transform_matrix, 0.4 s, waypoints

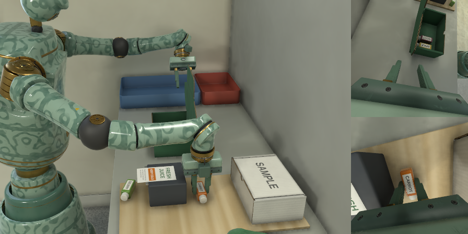R 608 -393 35, -1 6 -100, 100 4 -1, 28. L 633 188 162, -1 -58 -82, -100 1 0, 44. Base. Camera 438 -1324 714, 9 90 -42, 99 -11 -1
right matrix: -0.036 0.999 -0.009 0.608 0.997 0.037 0.065 -0.393 0.065 -0.007 -0.998 0.035; gripper: 0.028
left matrix: -0.008 -1.000 -0.007 0.633 -0.817 0.011 -0.577 0.188 0.577 0.001 -0.817 0.162; gripper: 0.044
base: 0.000 0.000 0.000

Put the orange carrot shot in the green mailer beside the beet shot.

right matrix: -0.036 0.999 -0.002 0.607 0.998 0.036 0.060 -0.392 0.060 0.000 -0.998 0.118; gripper: 0.025
left matrix: -0.006 -1.000 -0.004 0.633 -0.817 0.008 -0.577 0.188 0.577 0.000 -0.817 0.162
